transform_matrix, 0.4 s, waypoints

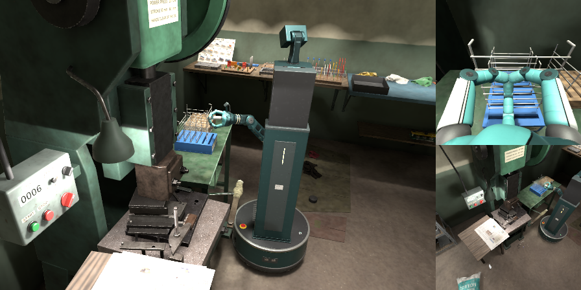R -25 455 1006, 7 99 -11, 87 -11 -48, 2, tips 0 -8 136, 8 5 135, -9 5 136. Base. Camera -1722 163 1754, 87 12 -47, 15 -99 3
matrix: 0.488 0.871 0.066 -0.025 0.063 -0.111 0.992 0.455 0.871 -0.479 -0.108 1.006; gripper: 0.002; thumb: 0.000 -0.008 0.136; index: 0.008 0.005 0.135; middle: -0.009 0.005 0.136
base: 0.000 0.000 0.000

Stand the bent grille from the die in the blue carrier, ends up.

matrix: 0.489 0.869 0.075 -0.024 0.049 -0.113 0.992 0.478 0.871 -0.482 -0.098 0.993; gripper: 0.000; thumb: 0.000 -0.003 0.133; index: 0.003 0.001 0.131; middle: 0.000 0.000 0.130
